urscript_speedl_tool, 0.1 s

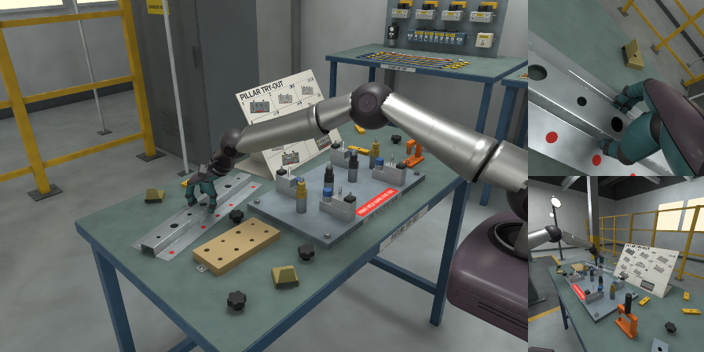R -193 593 1005, 0 100 0, -86 0 50, 40, tips 15 20 124, 23 75 125, 6 75 125, -10 40 58, -21 41 52. Base. Camera 591, -2 45 89, 100 4 0

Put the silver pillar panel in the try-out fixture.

speedl(in_tool([-0.001, -0.001, -0.012, 0.00, 0.00, 0.00]), a=5)
rq_move(187)
set_thumb([0.000, 0.000, 0.000])
set_index([0.000, 0.000, 0.000])
set_middle([0.000, 0.000, 0.000])
set_ring([0.000, 0.000, 0.000])
set_little([0.000, 0.000, 0.000])
set_base([0.000, 0.000, 0.00])
